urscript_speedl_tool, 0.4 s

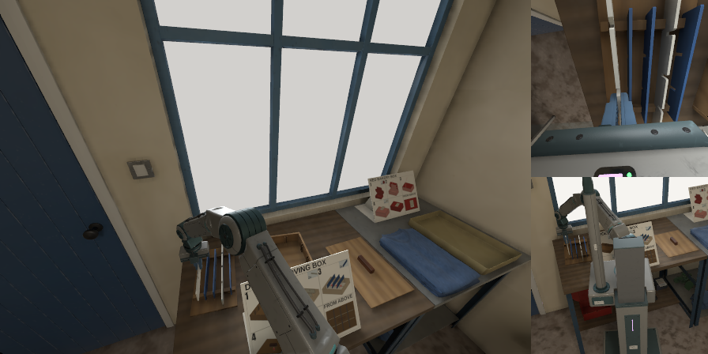R -297 720 513, 0 100 0, 97 0 26, 4. Base. Camera 1632, 0 47 88, 100 0 0

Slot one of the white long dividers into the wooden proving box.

speedl(in_tool([0.011, 0.193, -0.022, 0.00, 0.00, -0.71]), a=5)
rq_move(255)
set_base([0.000, 0.000, 0.000])
